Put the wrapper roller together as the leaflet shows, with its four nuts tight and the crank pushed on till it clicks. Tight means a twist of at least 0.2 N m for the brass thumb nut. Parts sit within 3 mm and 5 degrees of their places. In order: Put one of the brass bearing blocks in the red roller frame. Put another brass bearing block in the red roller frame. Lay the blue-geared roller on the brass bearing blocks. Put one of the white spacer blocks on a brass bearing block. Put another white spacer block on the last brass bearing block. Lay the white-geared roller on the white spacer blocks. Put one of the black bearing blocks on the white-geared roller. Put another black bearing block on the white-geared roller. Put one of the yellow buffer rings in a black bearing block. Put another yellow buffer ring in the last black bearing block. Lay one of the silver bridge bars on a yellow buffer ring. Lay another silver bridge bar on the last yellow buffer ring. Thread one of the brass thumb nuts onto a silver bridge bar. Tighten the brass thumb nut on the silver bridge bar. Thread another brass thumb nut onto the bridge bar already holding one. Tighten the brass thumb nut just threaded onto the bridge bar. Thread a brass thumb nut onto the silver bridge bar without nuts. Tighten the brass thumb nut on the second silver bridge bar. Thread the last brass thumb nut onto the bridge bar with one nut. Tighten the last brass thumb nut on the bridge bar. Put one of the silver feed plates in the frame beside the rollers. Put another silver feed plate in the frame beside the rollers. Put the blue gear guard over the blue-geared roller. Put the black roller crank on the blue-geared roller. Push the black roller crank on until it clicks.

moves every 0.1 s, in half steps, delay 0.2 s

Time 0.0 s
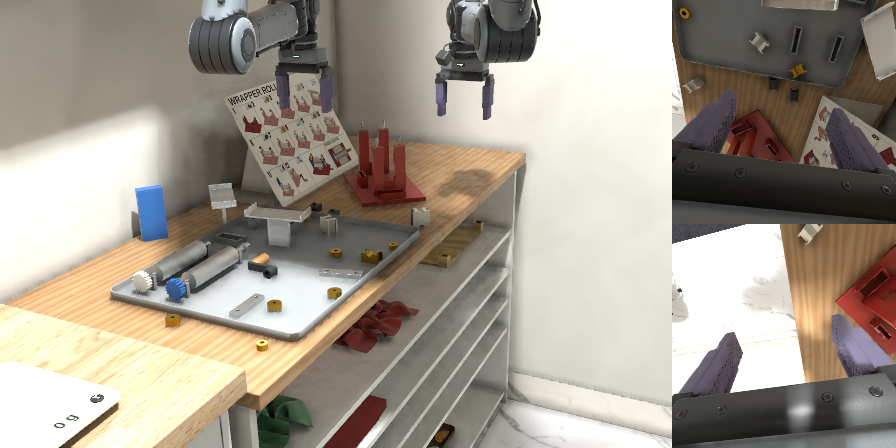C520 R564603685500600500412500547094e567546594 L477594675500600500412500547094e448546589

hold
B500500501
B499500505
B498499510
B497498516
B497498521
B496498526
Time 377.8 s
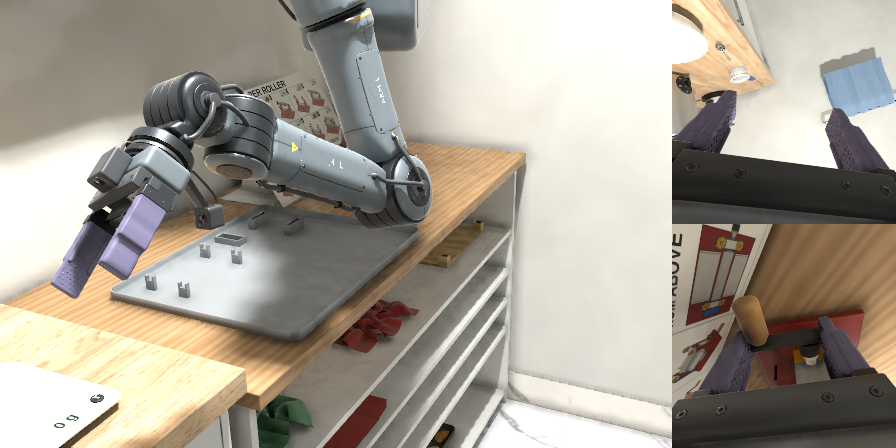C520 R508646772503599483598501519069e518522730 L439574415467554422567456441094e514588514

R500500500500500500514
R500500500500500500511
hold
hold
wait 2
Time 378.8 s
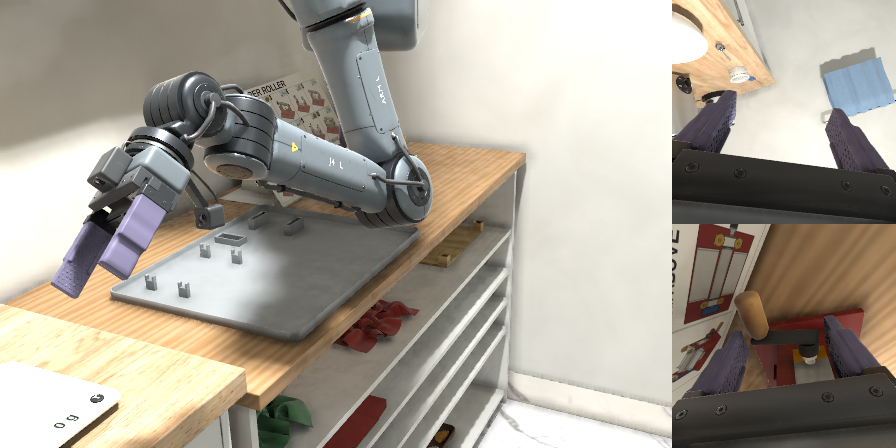C520 R508646772503599483598501519080e518521730 L439574415467554422567456441094e514588514

R504472509
R510480520
R516492534
R512506531
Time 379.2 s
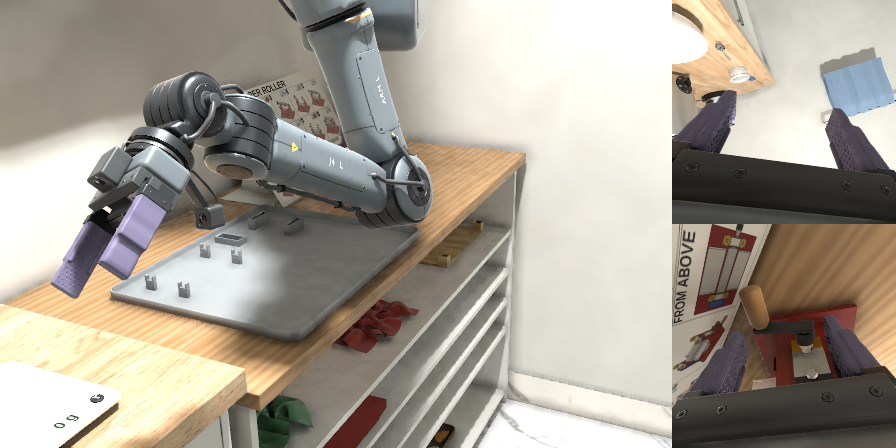C520 R509639775503599483598501519080e520517730 L439574415467554422567456441094e514588514

R508514520
R504526509
R500536502
R502540500
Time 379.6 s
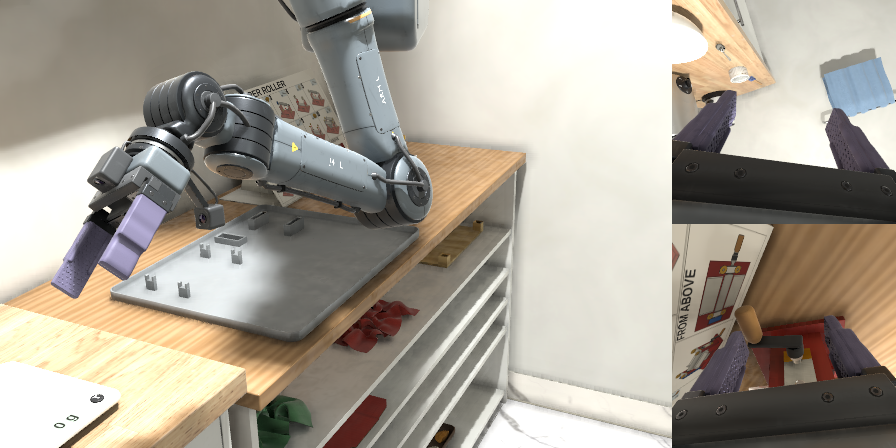C520 R511642780503599483598501519080e516525729 L439574416467554422567456441094e514588514

R508538502
R516536503
R520532504
R524526505
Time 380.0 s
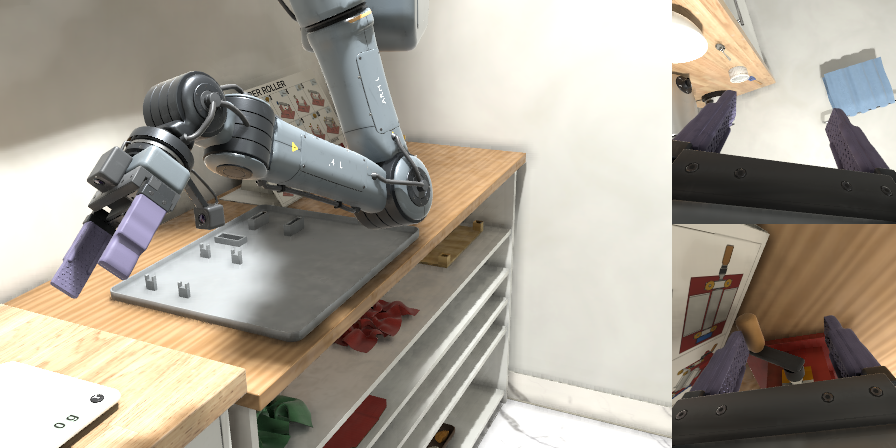C520 R512650780503598483598501519080e512535726 L439574415467554422567456441094e514588514

R527518506
R524510505
R520506504
hold
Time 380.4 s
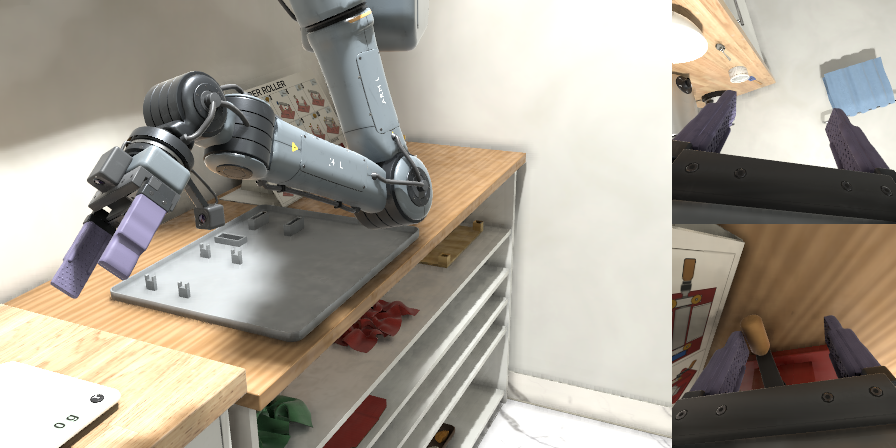C520 R518655781503598483598501519080e512543723 L439574415467554422567456441094e514588514

hold
hold
R494492501
R488482500
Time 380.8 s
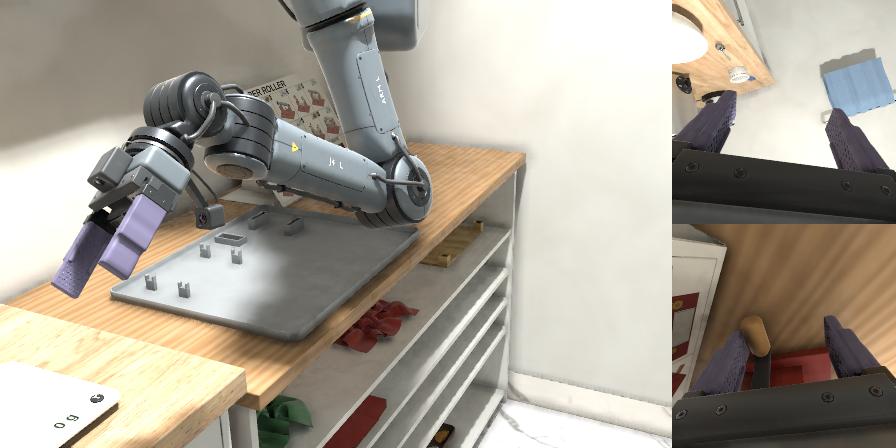C520 R519655781503599483598501519080e513544723 L439574416467554422567456441094e514588514

R484462501
R485444501
R486424507
R486414509
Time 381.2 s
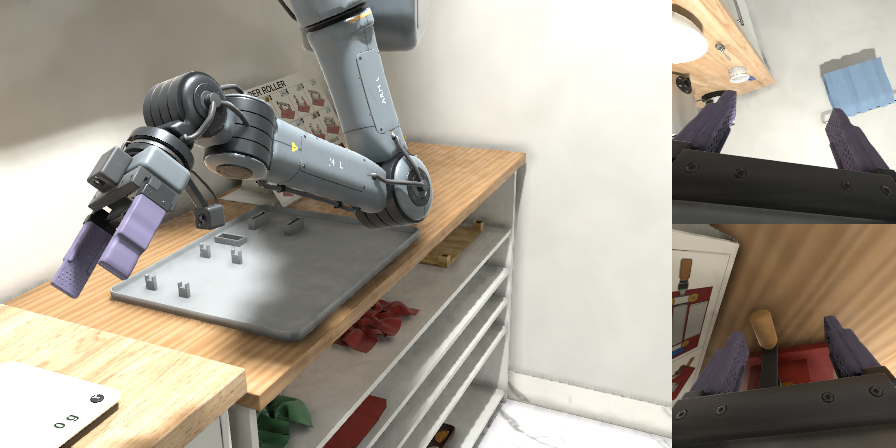C520 R516649781503599483598501519080e515532728 L439574415467554422567456441094e514588514

R483412521
R481416533
R482428537
R485440532498500500514
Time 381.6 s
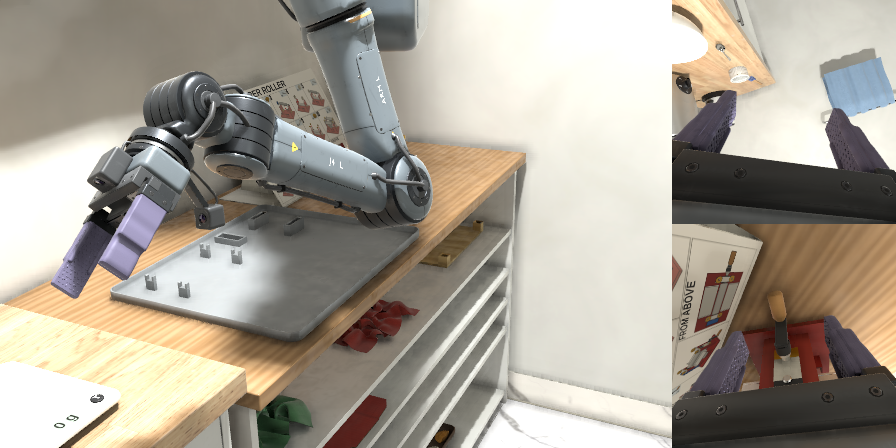C520 R513628786503599484598500519080e516520730 L439574415467554422567456441094e514588514

R485458521
R489474516
R494488509
hold
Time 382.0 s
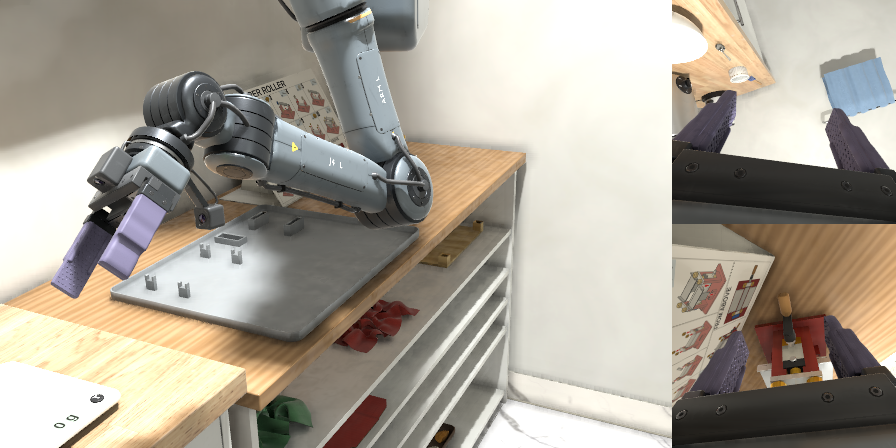C520 R510618792503599483598501519080e506526729 L439574415467554422567456441094e514588514

hold
hold
hold
hold
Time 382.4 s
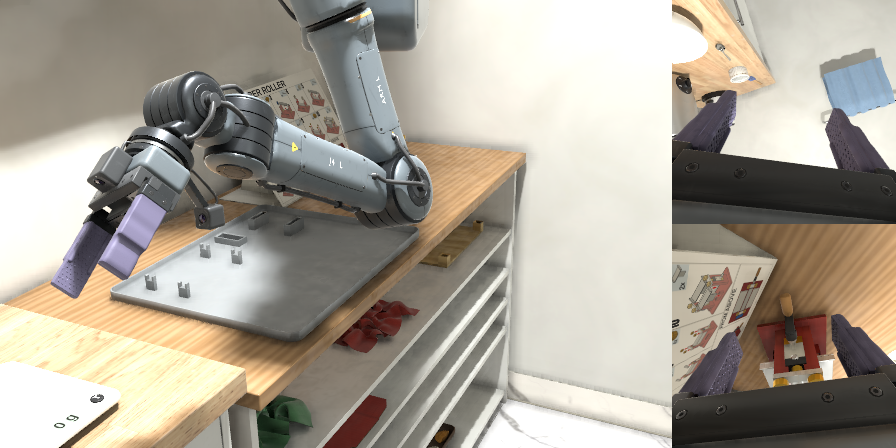C520 R510618792503598483598500519094e505526729 L439574415467554422567456441094e514588514

hold
hold
hold
hold
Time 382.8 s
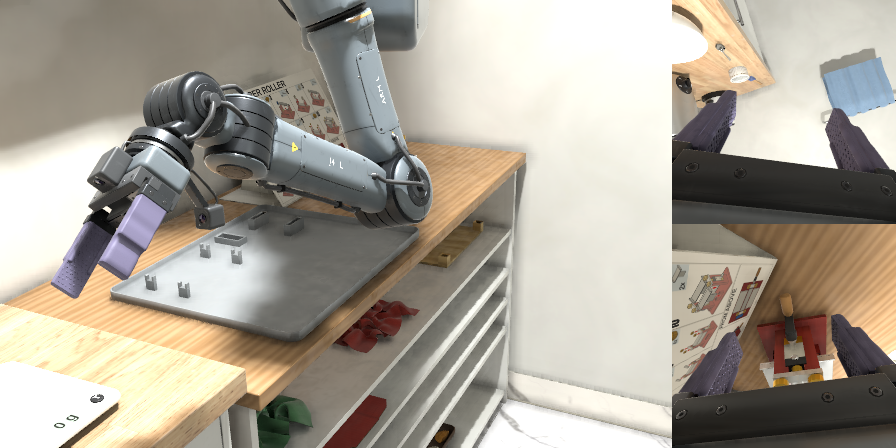C520 R510618792503598483598500519094e505526729 L439574415467554422567456441094e514588514

hold
hold
hold
hold
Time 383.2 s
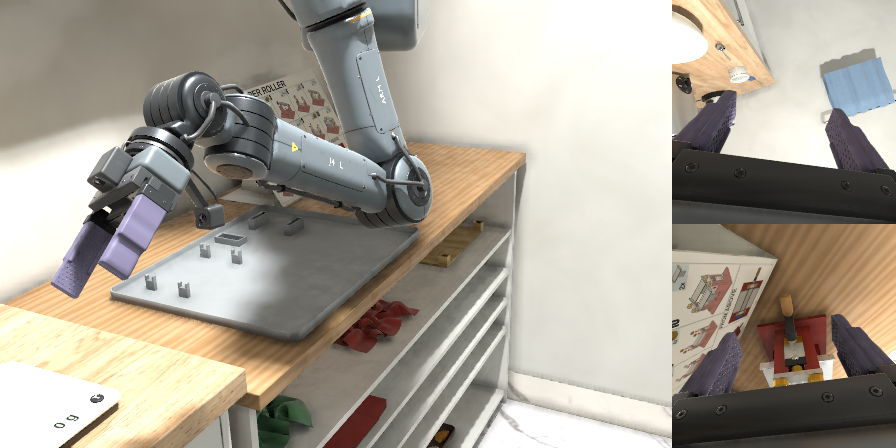C520 R510618792503598483598500519094e505526729 L439574415467554422567456441094e514588514

done
